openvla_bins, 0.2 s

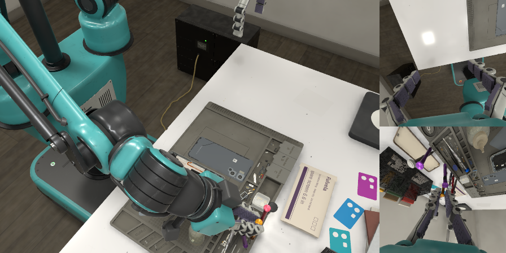R 114 175 586, 62 41 67, -16 -76 63, 13. L 160 -279 863, 1 62 78, -54 66 -52, 116. Camera 704, -1 -62 -78

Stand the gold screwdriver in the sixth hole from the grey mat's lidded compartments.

128 128 129 128 128 128 0 128 128 128 128 128 128 255
